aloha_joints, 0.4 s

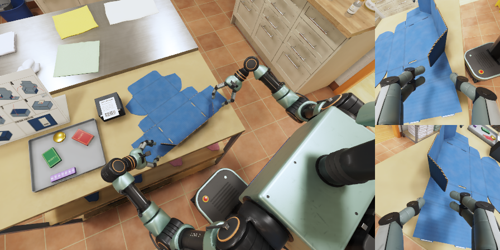R joints 8 30 100 75 -94 -6, 473 -221 942, 9 70 -71, 92 21 33, 48, tips 0 -34 146, 12 32 147, -12 32 147. L joints 15 25 93 71 -100 -12, 492 211 940, 3 -71 -71, -90 29 -32, 48, tips 0 33 145, 12 -32 147, -12 -32 147. Torso joints 760. Base. Camera 223 277 1780, 28 -30 -91, -69 -72 2
[0.261, 0.432, 1.630, 1.237, -1.746, -0.208, 0.38, 0.000, 0.033, 0.145, 0.012, -0.032, 0.147, -0.012, -0.032, 0.147, 0.147, 0.524, 1.752, 1.306, -1.633, -0.113, 0.38, 0.000, -0.034, 0.146, 0.012, 0.032, 0.147, -0.012, 0.032, 0.147, 0.760, 0.000, 0.000, 0.000]

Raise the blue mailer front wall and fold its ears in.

[0.156, 0.523, 1.674, 1.379, -1.626, 0.003, 0.38, 0.000, 0.033, 0.145, 0.012, -0.032, 0.146, -0.012, -0.032, 0.146, 0.024, 0.630, 1.800, 1.445, -1.477, 0.088, 0.39, 0.000, -0.033, 0.146, 0.012, 0.031, 0.146, -0.012, 0.031, 0.146, 0.760, 0.000, 0.000, 0.000]
